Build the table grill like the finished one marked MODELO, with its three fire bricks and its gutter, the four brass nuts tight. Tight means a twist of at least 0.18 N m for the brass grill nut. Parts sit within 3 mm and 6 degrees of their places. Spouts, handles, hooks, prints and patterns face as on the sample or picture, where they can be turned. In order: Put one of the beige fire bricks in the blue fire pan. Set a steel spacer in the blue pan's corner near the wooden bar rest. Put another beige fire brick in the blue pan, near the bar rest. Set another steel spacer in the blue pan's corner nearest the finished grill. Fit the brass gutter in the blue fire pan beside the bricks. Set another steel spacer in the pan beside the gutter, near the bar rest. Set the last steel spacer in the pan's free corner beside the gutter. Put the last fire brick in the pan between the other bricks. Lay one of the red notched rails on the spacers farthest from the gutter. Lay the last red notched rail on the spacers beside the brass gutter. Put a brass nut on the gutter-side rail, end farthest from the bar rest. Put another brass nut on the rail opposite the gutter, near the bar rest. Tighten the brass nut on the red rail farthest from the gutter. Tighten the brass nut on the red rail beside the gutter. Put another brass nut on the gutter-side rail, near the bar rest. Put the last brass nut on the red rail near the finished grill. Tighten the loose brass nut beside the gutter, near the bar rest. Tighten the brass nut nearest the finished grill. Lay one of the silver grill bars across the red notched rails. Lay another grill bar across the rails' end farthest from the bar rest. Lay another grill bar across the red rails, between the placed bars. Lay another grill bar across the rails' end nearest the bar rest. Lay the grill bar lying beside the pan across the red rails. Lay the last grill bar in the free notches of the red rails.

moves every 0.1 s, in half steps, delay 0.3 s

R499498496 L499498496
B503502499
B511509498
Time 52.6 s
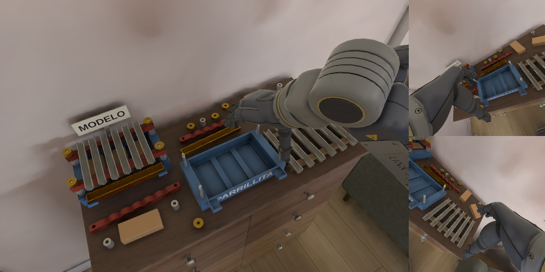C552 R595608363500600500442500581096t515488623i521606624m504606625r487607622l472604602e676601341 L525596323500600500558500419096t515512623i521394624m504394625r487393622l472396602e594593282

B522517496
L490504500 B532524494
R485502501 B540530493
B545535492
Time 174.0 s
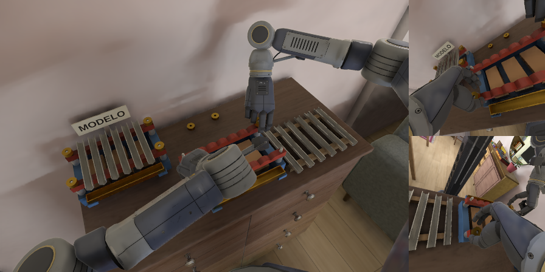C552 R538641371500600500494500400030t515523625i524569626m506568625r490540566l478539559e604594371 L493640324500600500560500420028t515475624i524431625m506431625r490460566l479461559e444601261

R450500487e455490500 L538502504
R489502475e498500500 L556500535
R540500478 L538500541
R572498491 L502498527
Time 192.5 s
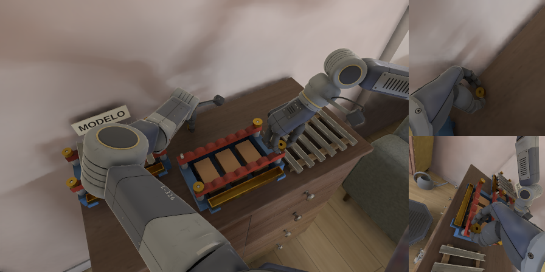C552 R545638347501600501404501472019t514528625i524560625m506564625r490543556l478542551e643605353 L479665393500600500520500402036t516479624i524428625m506428625r490460566l478461560e464580299

hold
hold
hold
hold
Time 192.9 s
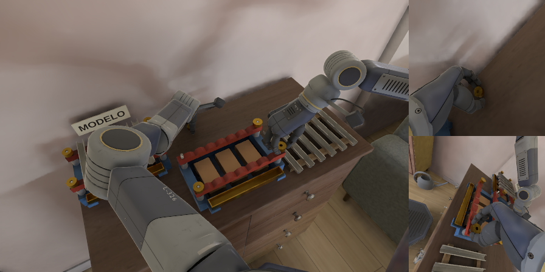C552 R545639347501600501404501472019t515528625i524560625m506564625r490543556l478542551e643605352 L480668393500600500520500402036t516479624i524428625m506428625r490460566l478461560e464581299

hold
L498498498
hold
L499498496
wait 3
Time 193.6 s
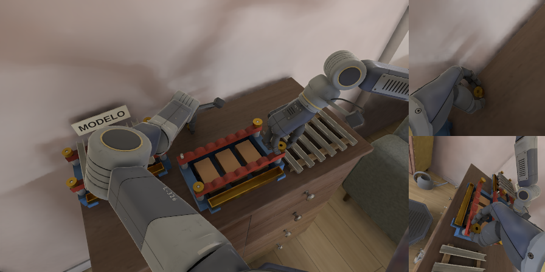C552 R545639347501600501404501472019t515528625i524560625m506564625r490543556l478542551e643605352 L479668393500600500520500402036t516479624i524428625m506428625r490460566l478461560e464581299

Le497516495
Le491536486
Le491546484
Le494548482
L500498498e499548485
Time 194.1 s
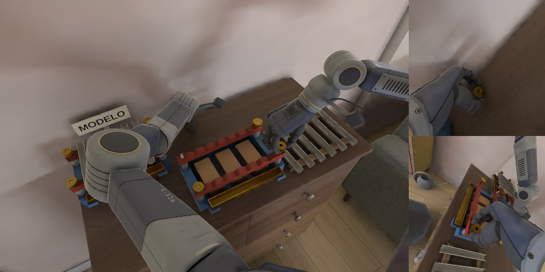C552 R545639347501600501404501472019t515528625i524560625m506564625r490543556l478542551e643605352 L479667393500600500520500402036t516479624i524428625m506428625r490460566l478461560e464582299

Le503548486
Le505548487
Le509546488
Lt499498500i500503500m500502500e512544490
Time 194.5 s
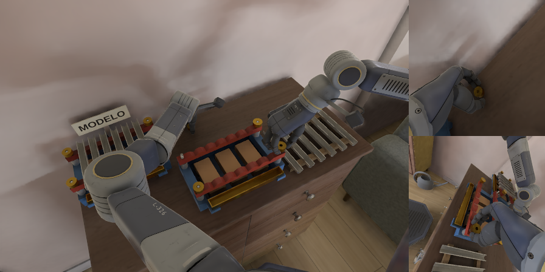C552 R545639347501600501404501472019t515528625i524560625m506564625r490543556l478542551e643605352 L479667393500600500520500402036t516479624i524428625m506428625r490460566l478461560e462592295

L499502496t499495500i500505500m500505500
Li500505500
L500500498t500496500i500505500m500505500
Lt500496500i500505500m500505500
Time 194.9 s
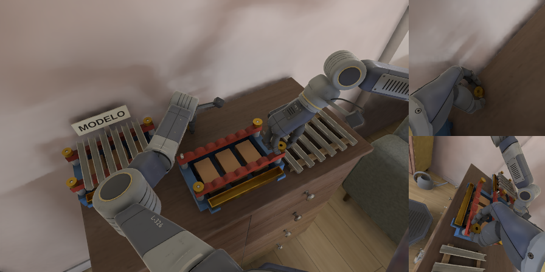C552 R545639347501600501404501472019t515528625i524560625m506564625r490543556l478542551e643605352 L479667393500600500521500402034t515478624i524429625m506429625r490460566l478461560e463602292

Lt500496500i500505500m500505500
Lt500499500i500505500m500505500
Lt500497499i500502499m500501499
Lt501490497i499504498m500503498r500500498l501500498
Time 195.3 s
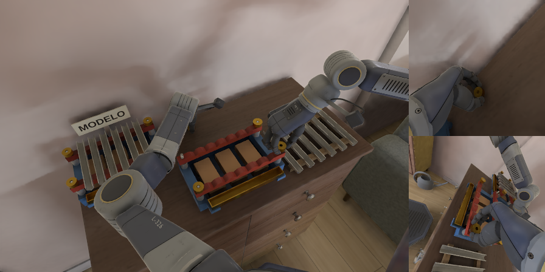C552 R545639347501600501404501472019t515528625i524560625m506564625r490543556l478542551e643605352 L479668393500600500520500402024t515473624i524435625m506434625r490460566l478461560e464603292

Ri500497499m500491496 Lt502483495i499505498m500505497r500500497
Lt502482495i499507498m500507497l501500497
Li499508498m500508497r500500497
L499496496t501485496r500500497l501500497
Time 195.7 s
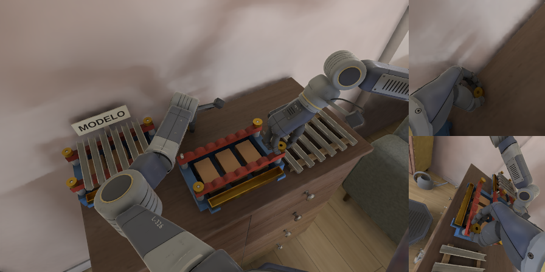C552 R545639347501600501404501472019t515528625i524560625m506564625r490543556l478542551e643605352 L479668393500600500520500402021t515472624i524437625m506436625r490460565l479461559e464603292

L500474482500498500500
L499444465500492500500r500500497l500500498
L499432440500486500500r500500497l500500498
L497434418500480500500
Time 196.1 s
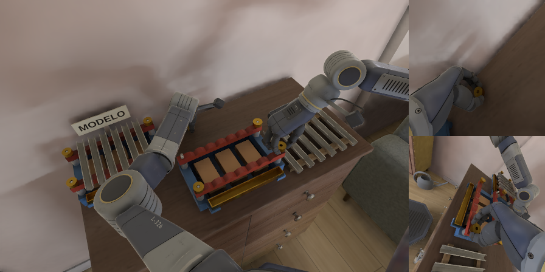C552 R545639347501600501404501472019t515528625i524560625m506563625r490543556l478542551e643605352 L479667393500600500521500402020t515471624i524437625m506436625r490460561l479461556e464603292

L498440405500478500500r500499498l500499498
L498440405500476500500
L498440405498476500500e468486450
L498440405498478500500r499499499l500499499e469480452
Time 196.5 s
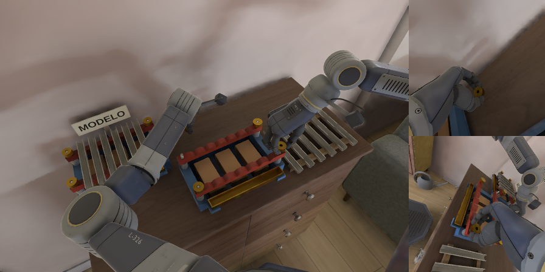C552 R545639347501600501404501472019t515528625i524560625m506563625r490543556l478542551e643605352 L479653379500600500532500405020t515471624i524437625m506436625r491460558l479461553e455601283

L498442407498478500500e475484456
L497446409498476500500e480486461
L499466428498482500500r500499499l500499499e486492468
L500494451498488500500e493500478
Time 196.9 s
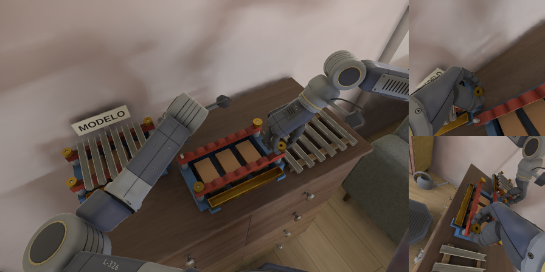C552 R545639347501600501404501472019t515528625i524560625m506563625r490543556l478542551e643605352 L478640358500600501548501412020t515471624i524437625m506436625r490459557l479459552e447598271

R500500498 L499508475498492500500e498506489
L500506492
hold
hold
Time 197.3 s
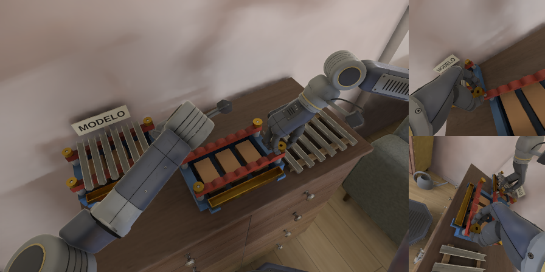C552 R545639347501600501404501472019t515528625i524560625m506563625r490543556l478542551e643605352 L478635345500600501559501419020t515471624i524437625m506436625r490458556l478458551e443597263

hold
L500504498
L500508500502500498500
L500508500
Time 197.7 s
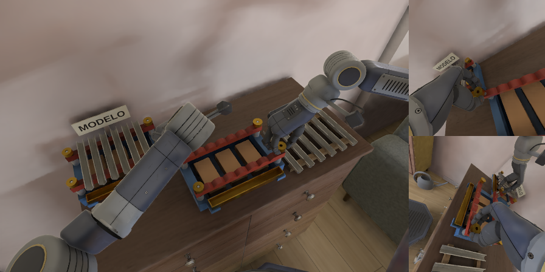C552 R545639347501600501404501472019t515528625i524560625m506563625r490543556l478542551e643605352 L478636345500600500559500419020t515471624i524437625m506436625r490458556l478458551e443598263

L500506498
L500504498
L500504498
L500504498
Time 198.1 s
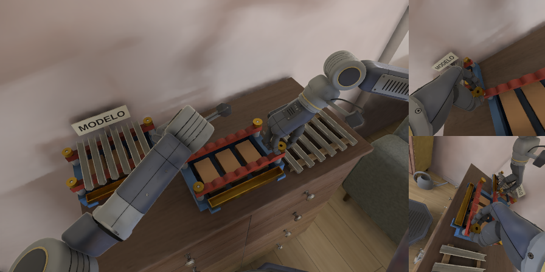C552 R545639347501600501404501472019t515528625i524560625m506563625r490543556l478542551e643605352 L478638345501600501559500419020t515471624i524437625m506436625r490458556l478458551e443599262

hold
hold
hold
R500504498 L500504498502500500500
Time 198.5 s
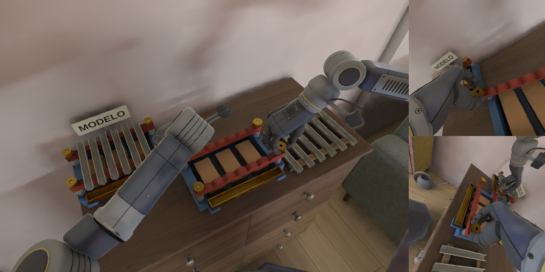C552 R545639347501600501404501472019t515528625i524560625m506563625r490543556l478542551e643605352 L478639345501600501559500419020t515471624i524437625m506436625r490458556l478458551e444600262

R500508498 L501510496
R500508498 L501508496
R500504498500506500500 L500504498500506500500
R498502498500542498500 L498504498500542500500e488490463
R498500500500578498500t500514496i499498499 L498504498500578500500
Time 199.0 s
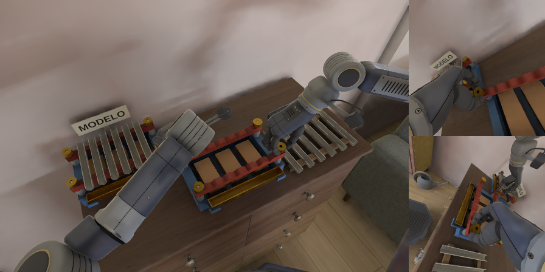C552 R545640347501600501404501472019t515528625i524560625m506563625r490543556l478542551e643606352 L478640345501600502559501419020t515471624i524437625m506436625r490458556l478458551e444600261

R498500500500588500500 L499502496500588500500e483478437
R498500500500586500500t500516495i499496499m500490496 L500502498500588500500e483462455
R498500500500582500500t500517495i499495499e452544506 L500502498500584500500
R498500500502580500500 L498502498502580500500
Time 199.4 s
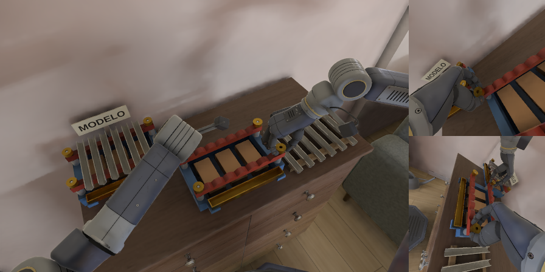C552 R545641347502600501400502502019t515528625i524560625m506563625r490543556l478542551e645607350 L478640345501600501532501405019t515471624i524437625m506436625r490458556l478458551e441599254

R498500500500580500500 L498502498502580498500
R500500500500584500500m500489495 L500502498500584498500
R500500500500580498500e391530521 L500502498500582500500
R500500498500550498500 L500502498500552500500
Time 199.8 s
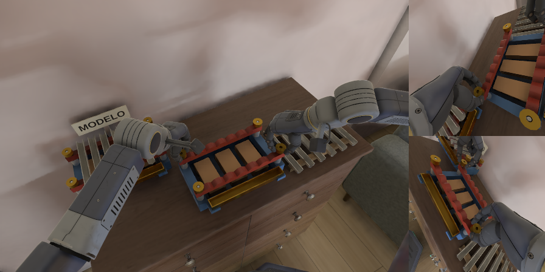C552 R545641347502600500421502561019t515528624i524560625m506564625r490543556l478542551e636616350 L478640345501600501470501405019t516471624i524437625m506436625r490458556l478458551e439593248

R500500498500518498500
L502502498500504500500
hold
Rt501512496i499499499m499491496
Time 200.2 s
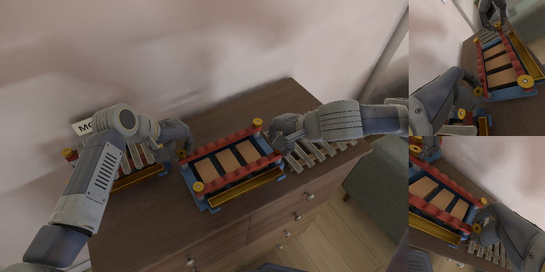C552 R544641348501600499462501593019t514528624i524560625m507564625r490543556l478542551e617623354 L478640345502600500426501433019t516471624i524437625m506436625r490458556l478458551e441596254

hold
Rt501512497
hold
R502500498
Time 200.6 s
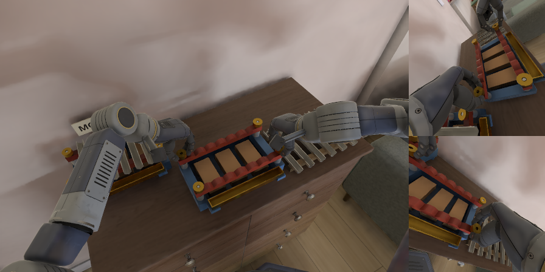C552 R544641347501600499464501593019t514528624i524560625m507564625r490543556l478542551e616623354 L478640345502600500425501434019t516471624i524437625m506436625r490458556l478458551e441596255

hold
hold
Rt500509498m500493498 Lt499489497i499506498m500506498r500499500
Rt500503499i500499500m500498499 Lt500496499i499502499m500502499
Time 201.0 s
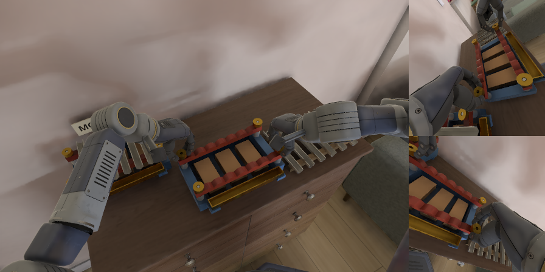C552 R544641348501600499464502593019t515528624i523561625m506564625r490543556l478542551e617623354 L478640345502600500425501434019t516471624i524437625m506436625r490458556l478458551e441596255

Rt500499500i500501500m500501500 Lt500501500i500499500m500499500r500501500
Rt500498500i500502500m500502500 Lt500502500i500498500m500498500r500501500
Rt500497500i500504500m500503500 Lt500503500i500497500m500497500
Rt500497500
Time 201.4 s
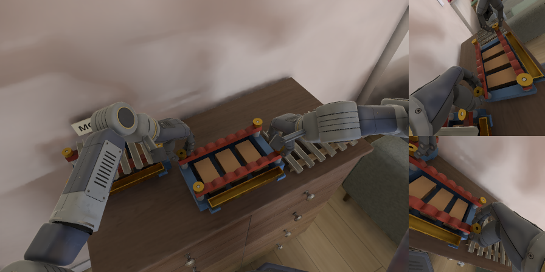C552 R544641348502600499463502593020t515528624i523561625m507564625r490543556l478542551e617623354 L478640345502600500425501434020t516471624i524437625m506436625r490458556l478458551e441596255

hold
Rt500499500i500503500r500498504l500500503 Li500498500r500500502l500501501
Rt500501500i500503500m500501500r500499504l500499503 Ll500502504
Rt500501500r500498507l501498506 Lt499500500r500501506l501503504
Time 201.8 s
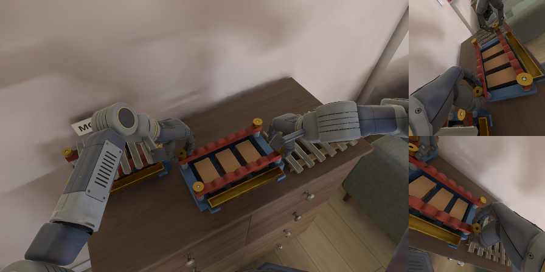C552 R544641348502600499463502593026t515525624i523565625m507567625r490543556l478542551e617623354 L478641345502600500425501434026t516474624i524434625m506433625r490459556l478458551e441596255

R498498498500498500500 Lm500499500r500501504l501502505
R484496497500486500500r500500504l500500503 Li499499500l500500503
R473492492500474502500r500500502l500500502 L500498500r500500502l500500503
R488492481502468502500r500500502l500500502 L493494515500494500500r500500502
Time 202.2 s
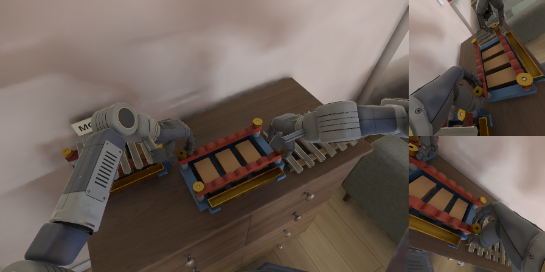C552 R544641347502600499464502593028t515525624i523568625m507568625r490541560l478540554e617623354 L478641345502600500425501434028t516475624i524432625m506432625r490459559l478460554e441596255

R516496475502466502500 L486490528500490500500
R544500503500466502500e604478473 L481492510500488502500r500500502l501500502
R554500534500466502500r500500501 L486496481500488502500r500500502
R528500539500468500500 L515498458502488500500e493498458
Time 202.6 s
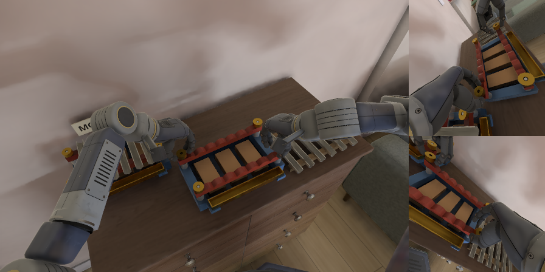C552 R541640346501600499448501586028t515525624i523568625m507569625r490541564l478540558e617621355 L477640346502600500426501433029t515475624i523431625m507431625r490460563l478461558e441596256

R491498525500468500500 L547498453502488500500r500500502
R464498486500466502500 L546500477500488502500i500504500
R460498450500466502500 L525502509500488502500m500503500
R486500452502468500500l500499500 L487500534500488500500
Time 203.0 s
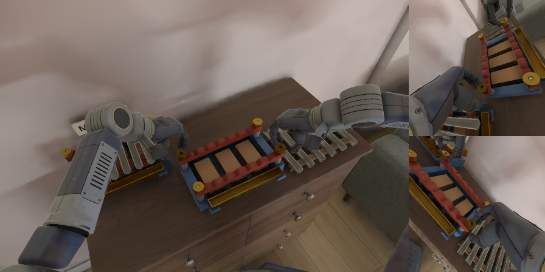C552 R548640349501600500430501572030t515525624i524570626m507569625r490541566l478540559e639616349 L474639346501600500432501427030t515475624i523428626m507431625r490460565l479461560e440595252

R519500478502468500500 L453500539500488500500
R534500522500468502500 L456498513500488500500e498494500
R531500554498466502500 L481498482500488500500t499498500
R506500548500468500500 L521498461502488502500
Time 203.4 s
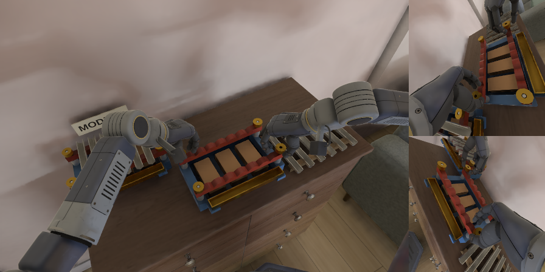C552 R542640344501600500413501549029t515524624i524569625m507569625r490541566l478539559e637615351 L480640345500600500440500420030t516476624i523431626m506431625r491460566l479461560e440594252

R479498520500468500500 L551500462500488500500
R476498470500466500500e478486528 L550500486500488500500
R489498436500468500500e487492514 L526500514500488500500m500504499
R513500450500468500500e511492494 L481500529500488500500
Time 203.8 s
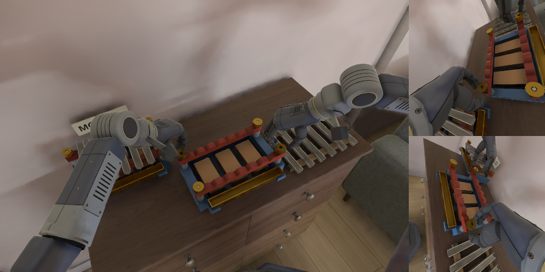C552 R547640351500600500403500525029t515525624i524569625m507569625r490541566l478539559e647609347 L475639344500600501448500415030t515475624i523427626m506431625r491460566l479461560e439593248

R529500488500468500500 L447500527500488500500
R517500534500468500500 L452498504500488500500
R495500562500466502500 L480500479500488500500e496494472
R478500544500466500500 L523500468500488500500
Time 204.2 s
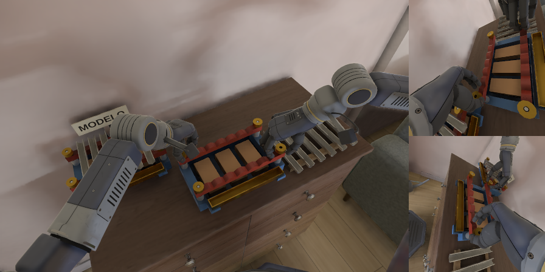C552 R545640343500600500400500499030t514524624i524569625m507569625r490541566l478539559e646606350 L480640346500600500456500410030t516476625i523431626m506431625r491460566l479461560e439592251

R473500502500468500500 L557500471500488500500
R495500458500468500500 L555500493500488500500
R524498438502466500500 L525498516500488500500
R535498461500466500500e511496494 L478496524500488500500
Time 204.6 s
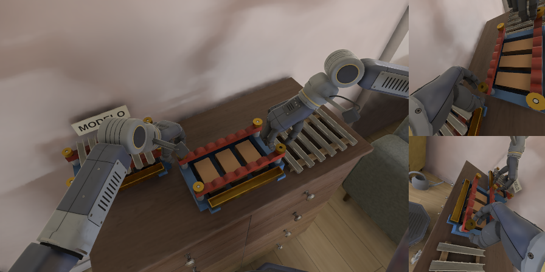C552 R544640352500600500403500474029t515525624i524569625m507569625r490541566l478539559e644603353 L475640344500600500465500406030t515475624i523427626m506432625r491460566l479461560e439591247

R530500502500468500500 L441498518500488500500
R498500538500468500500 L448500495500488500500t499499500e498492483
R464500552500466500500 L483502476500488500500
R458500526500466498500m499497500 L528502473502488500500
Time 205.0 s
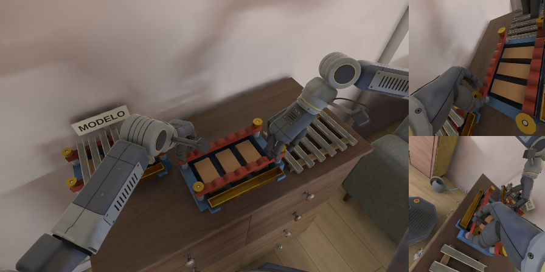C552 R547640343500600500413500450030t514524624i524569625m507569625r490541566l478539559e643604353 L480640346500600500474500403029t516476625i523431626m506432625r491460566l479461560e439591250

R472500488500468498500 L563500485500488500500
R515500460500468500500e484496509 L556500504498488502500
R552498456502468500500e518498492 L522498519500488502500m500502499
R553498483500466502500e516498493 L473496519502488500500
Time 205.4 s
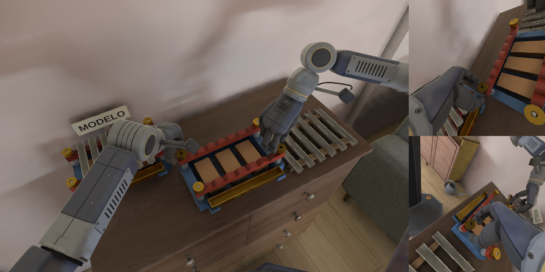C552 R542640351500600500429500430029t515525624i524569625m507569625r490541566l478539559e633602360 L475640344500600501484501401030t515475624i523428626m506432625r491460566l479461560e438590246

R526500514498466502500 L440498505500488500500
R475500531500468498500 L450500485500488500500
R439500528500468498500 L486502472500488498500
R449500501500468498500m500498499 L531502478500488500500e500502500
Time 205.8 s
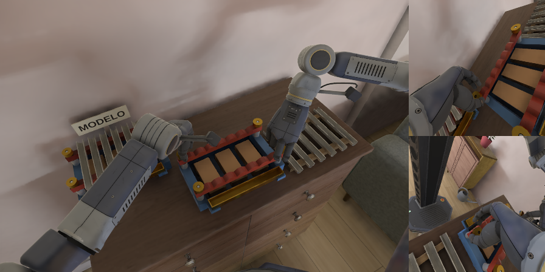C552 R549640345500600500449500414029t514524624i524569625m506568625r490541566l478539559e634601361 L480640346500600500493500400029t517476625i523431626m506431625r491460566l479461560e439590251

R481500475502468500500 L560500495500488500500e503500533
R519498480502466500500 L538498504500488500500
R539498498500470500500e497490503 L496498507500490500500
R528498502500482500500e504492501 L483498504500494502500m500503500
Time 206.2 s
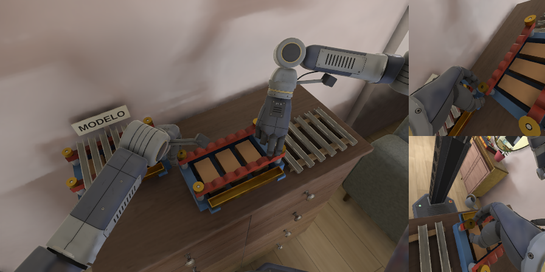C552 R542640350500600500469500405030t515525624i524570625m506569626r490541566l478539559e619599367 L474640343500600500502500400030t515475625i523429626m506431625r491460566l479461560e438591247

R508500502500494500500e502496500
hold
hold
hold
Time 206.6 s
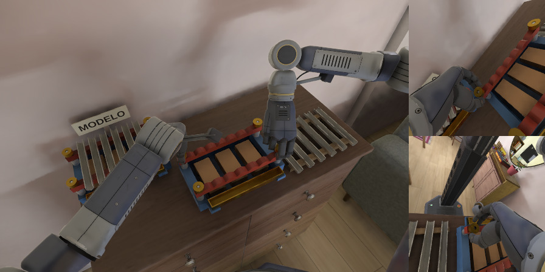C552 R545640347500600500493500400029t515525624i524569625m506569625r490541566l478539559e618597368 L478640345500600500510500401029t515475625i523431626m506431625r491460566l479461560e439591251

Lm500499500
hold
hold
L502500498
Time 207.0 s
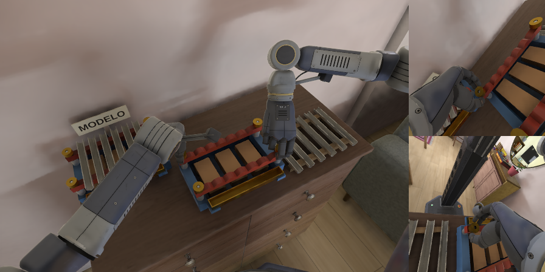C552 R545640348500600500493500400029t515525624i524569625m506569625r490541566l478539559e618597368 L477640345500600500510500401028t515475625i523431626m506432626r491460566l479461560e439590251

L502500500
hold
L502498498
hold
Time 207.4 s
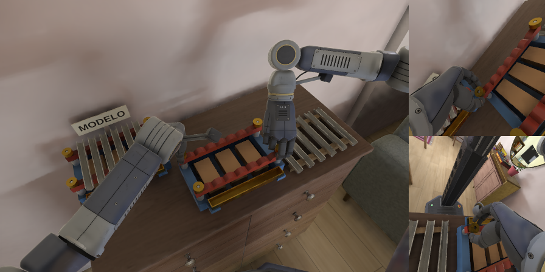C552 R545640348500600500493500400029t515525624i524569625m506569625r490541566l478539559e618597368 L478640345500600500510500401029t515475625i523431626m506431626r491460566l479461560e439591251

hold
R519500488
R532500482 L498500500
R526500502 L483498504
R506498522 L471498504
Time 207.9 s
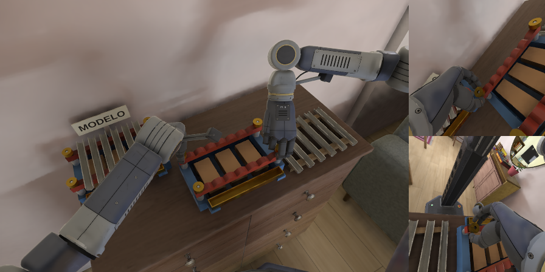C552 R545640347500600500493500400029t515525624i524569625m506569625r490541566l478539559e618597368 L478640345500600500510500401029t515475625i523431626m506431626r491460566l479461560e439591251

R467498521 L478500489
R437500507e439490517 L499502475
R450500487 L537500481
R486500472 L564500499
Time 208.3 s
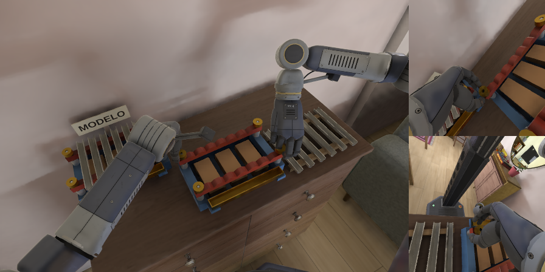C552 R549640349500600500493500400030t515525624i524569625m506570626r490541566l478539559e622598367 L474640346499600500510500401029t515475625i523431626m506431626r491460566l479461560e439590250

R536498475 L553500518e506500548
R570498491 L519498527m500503499e505496536
R553500509 L472496514500500500500e498496498
R514500521t503504500 L442498494e495494468
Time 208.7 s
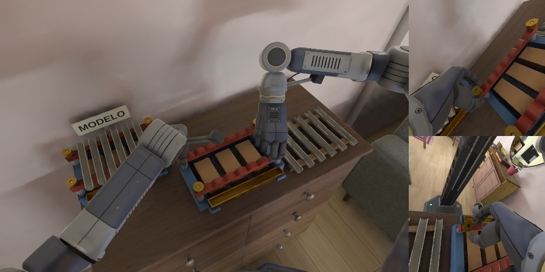C552 R540640347501600500494500400029t515525624i524569625m506569625r490541566l478539559e613597369 L479640344500600501511501401031t515475625i523430626m506428626r491460566l479461560e439592251

R465498519t501501500 L450500477
R433500506 L484502470
R449500489e455494511 L532502482
R489500475e489500502 L563500501
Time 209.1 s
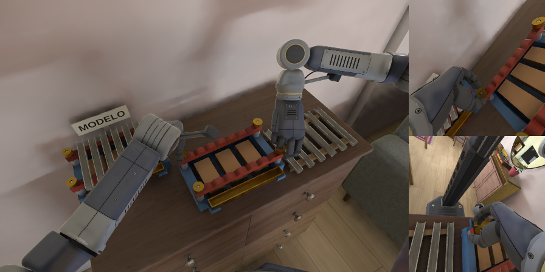C552 R549640349500600500493500400029t515525624i524569625m506570625r490541566l478539559e622598367 L475640346499600500511500401031t516477625i523431626m506431625r491460566l479461560e439590251

R540498476e532504493 L555500518
R568498488e558504486 L521498525i500503499
R553498509 L470496514i500501500
R513500523t502504499 L440498495
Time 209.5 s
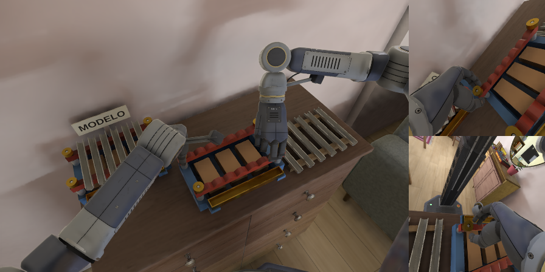C552 R541641346501600500494500400029t515525624i524569625m506569625r490541566l478539559e613597369 L481641344500600500510500401030t515475625i523431626m506429626r491460566l479461560e439591251

R463500519t500501500 L450500477i500499500
R433500506 L486502470e496496471
R449500489 L534502483
R489500473 L563498501
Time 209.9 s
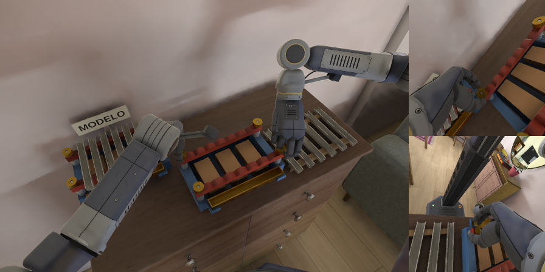C552 R549640349500600500493500400029t515525624i524569625m506570626r490541566l478539559e622598367 L475640346499600500511500401030t516477625i523432626m506431625r491460566l479461560e439591251

R538498476e534502493 L555498518i501504499
R570498491e560500486 L521498525
R553498509 L470498514i500501500
R514500521t502504499 L440498495
